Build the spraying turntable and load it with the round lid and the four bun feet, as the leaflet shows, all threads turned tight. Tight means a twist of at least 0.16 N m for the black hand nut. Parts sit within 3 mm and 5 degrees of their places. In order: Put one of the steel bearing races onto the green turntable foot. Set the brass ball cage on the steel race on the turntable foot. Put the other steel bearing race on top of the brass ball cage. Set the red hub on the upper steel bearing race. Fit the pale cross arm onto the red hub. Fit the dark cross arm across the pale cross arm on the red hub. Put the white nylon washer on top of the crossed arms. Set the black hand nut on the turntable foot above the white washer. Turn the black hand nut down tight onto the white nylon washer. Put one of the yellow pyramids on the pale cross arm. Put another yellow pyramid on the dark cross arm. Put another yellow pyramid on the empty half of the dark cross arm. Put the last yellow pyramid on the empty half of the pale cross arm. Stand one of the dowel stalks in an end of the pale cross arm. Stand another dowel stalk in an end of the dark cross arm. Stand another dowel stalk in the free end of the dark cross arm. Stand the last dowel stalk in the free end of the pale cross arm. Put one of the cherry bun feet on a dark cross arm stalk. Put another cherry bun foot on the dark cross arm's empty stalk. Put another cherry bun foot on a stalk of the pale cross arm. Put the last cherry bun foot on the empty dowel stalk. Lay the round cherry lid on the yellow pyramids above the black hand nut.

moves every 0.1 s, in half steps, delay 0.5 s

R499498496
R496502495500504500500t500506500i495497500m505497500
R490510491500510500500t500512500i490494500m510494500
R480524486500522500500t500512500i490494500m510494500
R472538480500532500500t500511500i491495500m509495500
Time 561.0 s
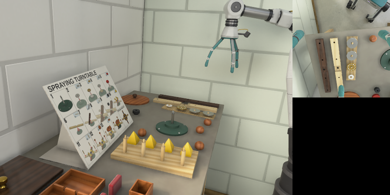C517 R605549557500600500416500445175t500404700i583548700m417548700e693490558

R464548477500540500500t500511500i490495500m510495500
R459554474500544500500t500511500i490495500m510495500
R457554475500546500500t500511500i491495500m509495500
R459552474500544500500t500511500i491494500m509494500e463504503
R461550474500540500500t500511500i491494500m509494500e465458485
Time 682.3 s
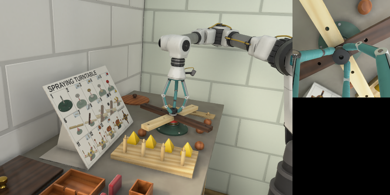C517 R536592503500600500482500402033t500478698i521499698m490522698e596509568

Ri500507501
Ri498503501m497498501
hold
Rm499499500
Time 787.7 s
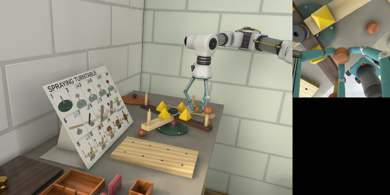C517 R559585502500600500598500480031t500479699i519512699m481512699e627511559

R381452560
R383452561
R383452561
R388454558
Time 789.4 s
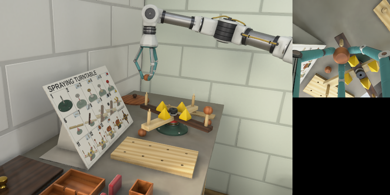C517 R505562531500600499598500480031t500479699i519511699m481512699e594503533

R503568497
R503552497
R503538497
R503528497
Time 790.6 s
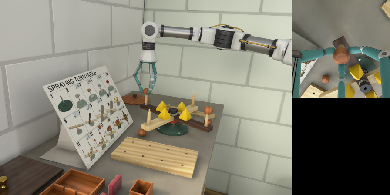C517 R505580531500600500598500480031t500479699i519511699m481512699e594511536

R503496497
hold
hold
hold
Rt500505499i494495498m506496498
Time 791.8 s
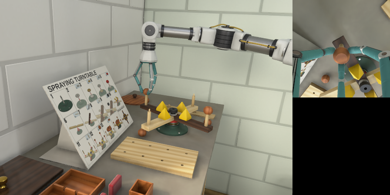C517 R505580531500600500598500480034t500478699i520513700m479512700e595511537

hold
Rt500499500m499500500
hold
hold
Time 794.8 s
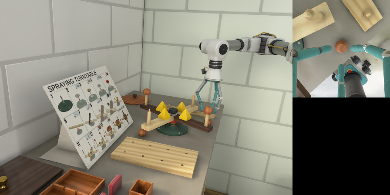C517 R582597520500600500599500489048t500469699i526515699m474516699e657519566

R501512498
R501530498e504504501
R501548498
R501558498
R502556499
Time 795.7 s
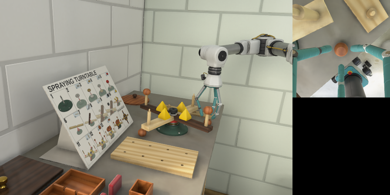C517 R582605520500600500599500489048t500469699i526515699m474516699e656520566

Rt500503500i498499500m502499500
Rt500508500i493496500m506496500
Rt500512500i490494500m510494500
Rt500511500i490494500m510494500
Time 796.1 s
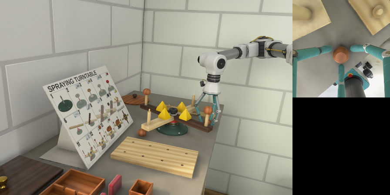C517 R582612520500600500599500489048t500469699i526515699m474516699e656522566

Rt500501500i499500500m500500501
Rt500503498i494497498m505497498
Rt500508497i489493496m510494496
Rt500511497i486491495m515492495
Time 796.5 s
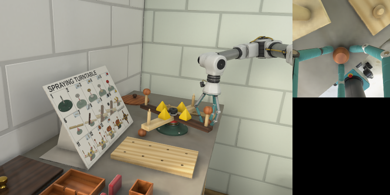C517 R582612520500600500599500489038t500475700i522513699m477513699e656522566

Rt500510497m513493495
Ri486492495
hold
hold
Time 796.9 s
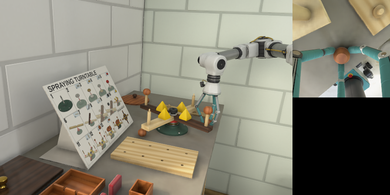C517 R582612520500600500599500489032t500479699i520511700m480511699e656522566

R501478498
R498454499
R490420507
R479394515
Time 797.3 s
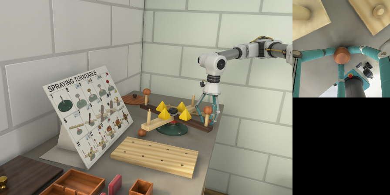C517 R582612520500600500599500489031t500480699i519511699m481511699e656522566

R466376526e498464499
R457368534e485456496
R450366538m513494496
R447366539
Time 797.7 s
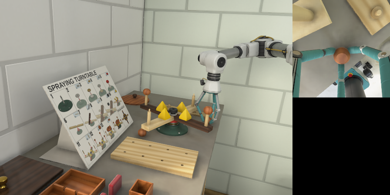C517 R581606521500600500599500489031t500480699i519511699m481511699e656521566

R447372539
R450380538
R458400530
R469422522
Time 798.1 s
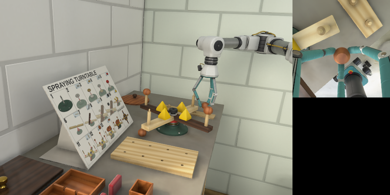C517 R575587526500600500599500489031t500480699i519511699m481511699e654514566

R482450512
hold
hold
hold
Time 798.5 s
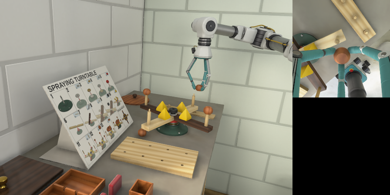C517 R568570532500600500599500489031t500480699i519511699m481511699e650510565

hold
R499518498
R496540499
R496564499e509518505
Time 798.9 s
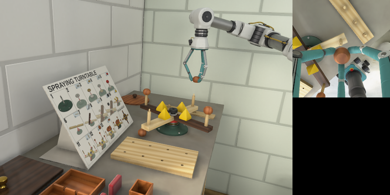C517 R565562534500600500599500489031t500480699i519511699m481511699e646507564

R496574499
R499566498
R501554498
R501540496
R503530497
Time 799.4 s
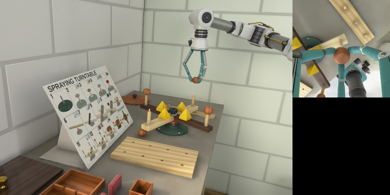C517 R564564534500600500599500489031t500480699i519511699m481511699e646507564

R501518496t500508498m514495496
hold
hold
hold
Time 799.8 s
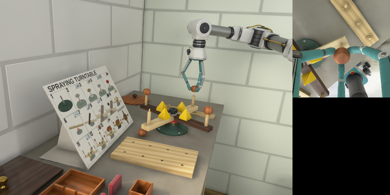C517 R564576535500600500599500489031t500480699i519511699m481511699e647511565

hold
Rt500504499i492496497m506497498
Rt500499500i500500501m500500501
Ri501500500m499500500
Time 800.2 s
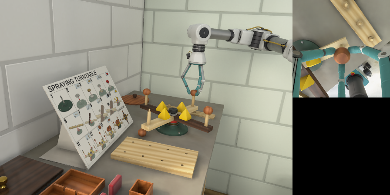C517 R564580535500600500599500489031t500480699i520511699m481512699e647512565

Rt500498500i501501500m499501500
Rt500498500i501501499m498501499
Rt500497500i502501500m498502500
Rt500494500i504503500m495503500
Rt500494500m496501500
hold
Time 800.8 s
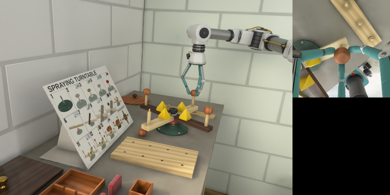C517 R564580535500600500599500489034t500478699i522512700m480513699e647512565

Rm499500500
hold
hold
R502480499
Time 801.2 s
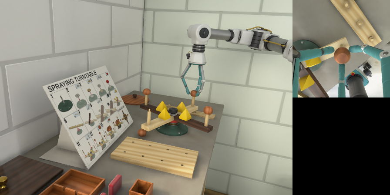C517 R564580535500600500599500489043t500473699i524514700m476515699e647512565

R499460496t500496501i503502500m497502501
R487438480500506500500t500492501i507504500m493504501
R470432460500512500500
R448448433500520500500t500496500
R429472412500528500500
R419496396500532500500
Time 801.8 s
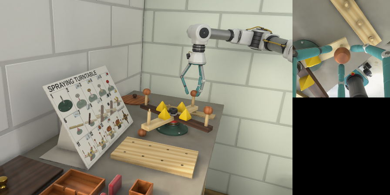C517 R564579535500600500599500489047t500470699i526515700m475515699e647511565

R414512391500534500500e392484457
R414522391500534500500
R414524391500534500500
R414526391501534502500
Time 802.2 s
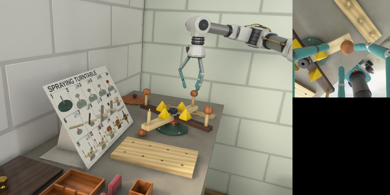C517 R558570529500600500598500482062t500462700i532519700m468519700e637507562

R414526391501534502500
R414526391501534502500
R414530391499534502500
R421536399499532502500
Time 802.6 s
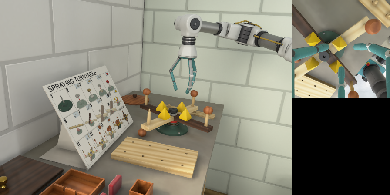C517 R545572512501600500593499464062t500462700i533519700m468519700e619505554

R428542409499530502500
R449544432499522502500e446518447
R467542453499514502500
R484530475
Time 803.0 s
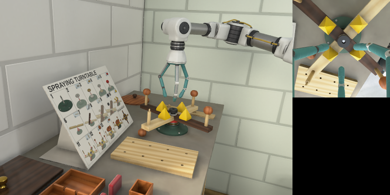C517 R531576495501600500585500447062t500462700i533519700m468519700e602506543

hold
hold
hold
hold
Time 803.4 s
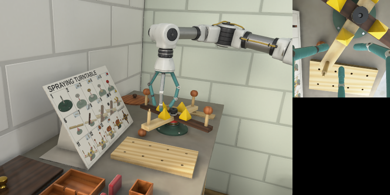C517 R520583482501600500576500435062t500462700i533519700m468519700e591508533

hold
R501514498
R502530499
R502544499
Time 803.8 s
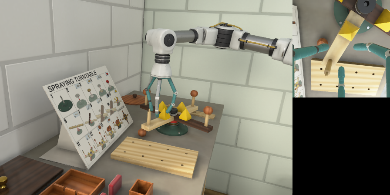C517 R518586480500600500575500434062t500462700i533519700m468519700e591509532

R502548499
R503546497
R501540496
R504526495500498500500
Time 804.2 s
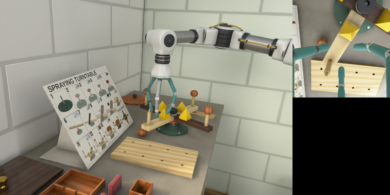C517 R518588480500600500575500434062t500462700i533519700m468519700e591510532

R506512493500494500500
R511502491500490500500
R516498488500484500500
R521498485500478500500
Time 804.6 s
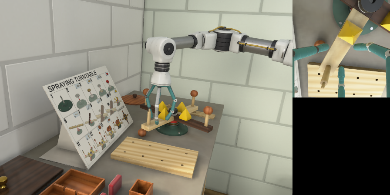C517 R518595480500600500575500434062t500462700i533519700m468519700e590514532

R523498484502474501500
R527498485502470501500
R530498483500470500500
R529498485500470500500
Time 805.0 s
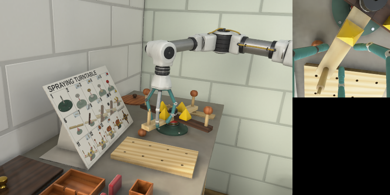C517 R520597479500600500578500437062t500462700i533519700m468519700e590515532

R529498485500470500500
R529498487500472500500
R526498489500476500500
R521498491500482500500
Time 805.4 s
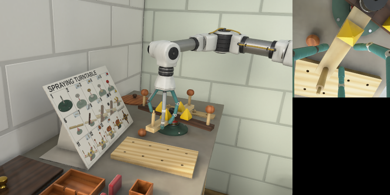C517 R523597477500600500586500450063t500462700i533519700m468519700e591515533

R514498494500486500500
hold
hold
R498498499500502500500
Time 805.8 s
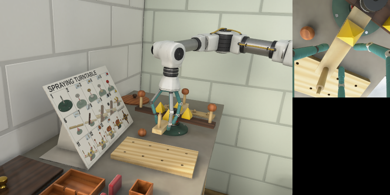C517 R528597475500600500593500464063t500462700i533519700m468519700e593515535

R494498500500508500500
R492498500500510500500
R492498500500512500500
R494498500
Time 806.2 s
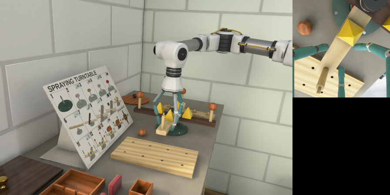C517 R529597474499600500595500470063t500462700i533519700m468519700e593515536

hold
hold
hold
hold
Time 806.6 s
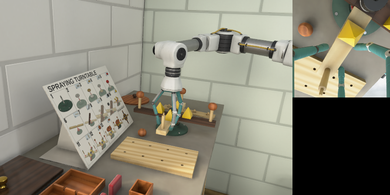C517 R528597475500600500594500465062t500462700i533519700m468519700e593515535

R501478496t500506500i496497500m505497500
R501456496
R499424498t500506500i496497500m505497500
R494404500t500504499i496498499m504497499
R476390506t500508498i491495498m509494497e494448484
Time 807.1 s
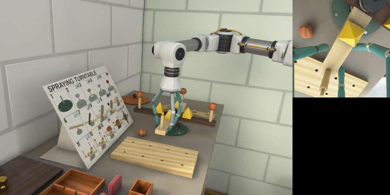C517 R528597475500600500593500463063t500462700i533519700m468519700e593515535

R455394512t500500499i499500500m500499500e487448473
R426434519t500498501m497501501e472472461
R406486525t500496501
R398538529
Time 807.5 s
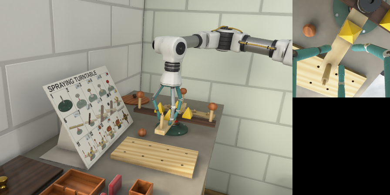C517 R527588475499600500593501463050t500469700i528516699m473516700e593511535

R403570529
R423590522
R448598514
R471590506
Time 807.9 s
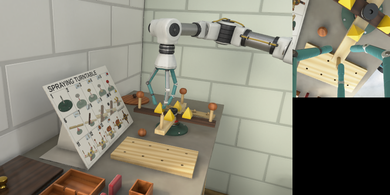C517 R517576478500600500593500463048t500470700i526515699m474515700e590505530

R489570503
R498542499
R501520498
hold
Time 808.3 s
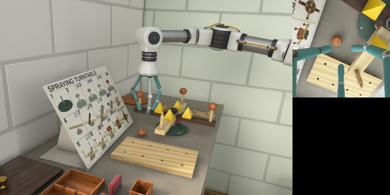C517 R504589482501600499593499463049t500469699i527516699m473515700e583513523

hold
hold
hold
R502514499
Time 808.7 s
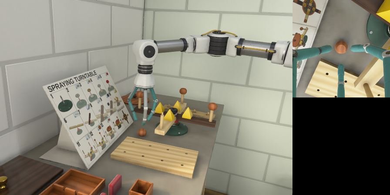C517 R502598483500600500593500463049t500469699i527516699m473515700e582518522

R502530499
R502550499
R501558498
R501558498
R501548498
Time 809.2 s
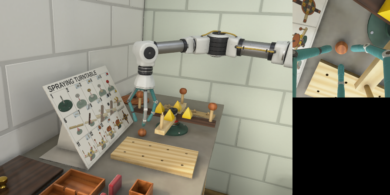C517 R502599483500600500593500463049t500469699i527516699m473515700e582518522

R501532498
hold
hold
Rt500503500i498499500m503499500
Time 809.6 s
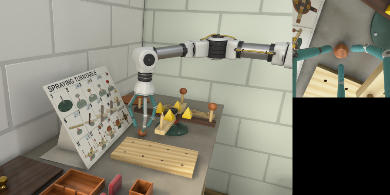C517 R502607483500600500593500463049t500469699i527516699m473515700e582521522

Rt500508500i493496500m508496500
Rt500512500i490494500m511494500
Rt500511500i490494500m510495500
Rt500502499i497498499m504498498
